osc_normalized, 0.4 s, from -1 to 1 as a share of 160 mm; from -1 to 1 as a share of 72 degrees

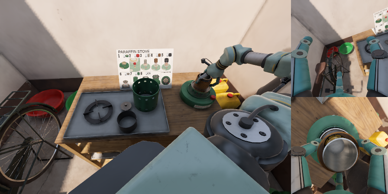R 302 -725 1013, 31 -11 -94, -33 -94 0, 91, tips 0 -57 147, 46 27 147, -43 25 146. L 474 309 1394, 86 -38 -35, -39 -92 5, 142, tips 0 82 147, 71 -41 147, -71 -41 147. Base. Head -38 49. Camera 85 -50 1515, 52 -41 -75, -62 -78 0

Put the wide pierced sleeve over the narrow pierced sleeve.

[0.000, 0.000, 0.003, 0.000, 0.000, 0.000, -0.42, 0.000, -0.092, 0.002, 0.096, 0.064, 0.006, -0.094, 0.062, 0.011, 0.000, 0.000, 0.000, 0.000, 0.000, 0.000, -1.00, 0.000, 0.000, 0.000, 0.000, 0.000, 0.000, 0.000, 0.000, 0.000, 0.000, 0.000, 0.000, 0.000, 0.000]
